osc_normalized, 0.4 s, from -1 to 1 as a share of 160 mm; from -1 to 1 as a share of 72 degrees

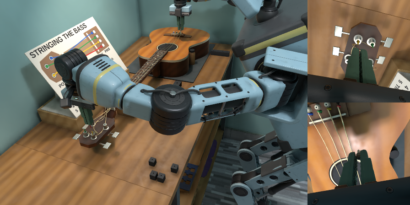R 569 -372 182, -1 0 -100, -100 0 1, 8. L 602 464 162, 1 -1 -100, 100 0 1, 2. Base. Camera 114 939 676, 37 -72 -59, -91 -40 -8

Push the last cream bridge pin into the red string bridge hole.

[0.101, -0.456, -0.025, 0.004, 0.004, 0.000, 1.00, 0.000, 0.000, 0.000, 0.000, 0.000, 0.000, 1.00, 0.000, 0.000, 0.000]
